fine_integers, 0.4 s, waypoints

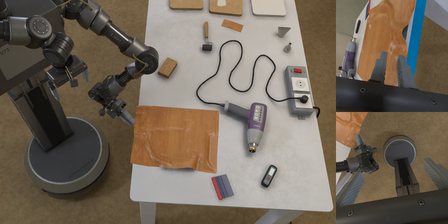R 384 36 483, 0 0 -100, 0 -100 0, 110. L 434 243 40, 89 20 -40, -33 -30 -89, 19. Camera 1094 -223 1543, -34 37 -87, 68 74 5
38374,3613,48252,31413,30,19,11000,43353,24304,4030,-17962,11434,-9830,1937

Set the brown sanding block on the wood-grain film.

38496,3644,48241,31412,24,6,11000,42543,23984,4235,-17998,11418,-9869,1937
